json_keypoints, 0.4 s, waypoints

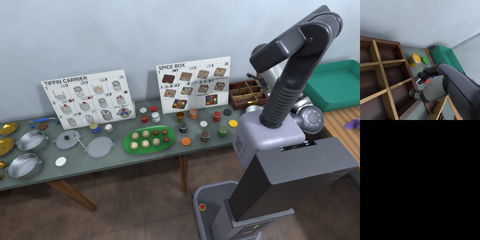R 509 -320 85, 0 -1 -100, 45 -90 0, 20, tips 12 23 105, 20 55 105, 5 56 105, -8 34 55. Base. Camera -264 340 916, 62 -11 -78, -20 -98 -2
{"arm": {"points": [509.1, -319.6, 204.8, 499.6, -302.4, 84.7, 517.7, -338.6, 84.9], "thumb": [12.2, 22.7, 104.7], "index": [19.7, 55.4, 105.3], "middle": [4.9, 56.0, 105.1], "ring": [-8.4, 33.5, 55.2]}, "base": [0.0, 0.0, 0.000]}

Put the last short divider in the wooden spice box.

{"arm": {"points": [446.6, -376.6, 200.8, 429.3, -366.5, 80.8, 463.3, -388.5, 80.9], "thumb": [12.4, 23.3, 104.0], "index": [19.7, 55.5, 105.3], "middle": [4.8, 56.1, 105.1], "ring": [-8.3, 33.5, 54.9]}, "base": [-0.1, 0.0, 0.000]}
